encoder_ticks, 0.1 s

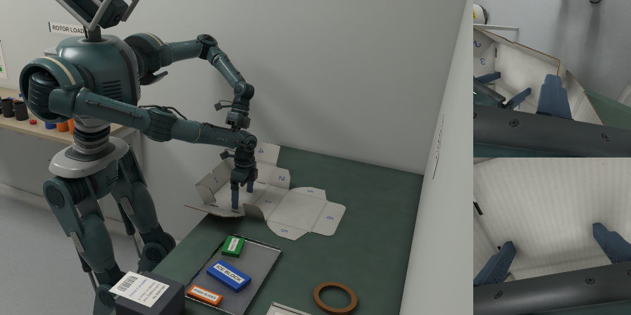R joints 72 -22 -110 33 92 -69 59, 476 133 815, -1 0 -100, 1 100 0, 110. L joints 90 81 -112 114 107 -56 23, 356 294 917, 0 -45 -89, 0 89 -45, 0. Torso joints 444. Base. Camera 984 -1062 1592, -37 82 -44, 91 42 3
2871,1794,792,2427,3099,1259,2714,110,3068,2964,768,3342,3263,1408,2308,0,444,0,0,2048

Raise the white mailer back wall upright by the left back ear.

2844,1777,787,2380,3100,1267,2680,110,3072,2956,784,3336,3272,1380,2253,0,443,0,0,2048
